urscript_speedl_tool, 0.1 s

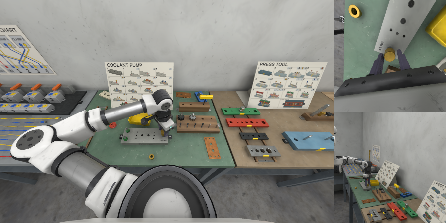R -19 512 310, 0 100 0, -59 0 81, 37. Base. Head 0 49. Camera 576, 0 75 66, 100 0 0

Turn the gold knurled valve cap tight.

speedl(in_tool([0.003, -0.003, 0.000, 0.00, 0.00, -2.13]), a=5)
rq_move(169)
set_base([0.000, 0.000, 0.00])
set_head([0.00, 0.00])
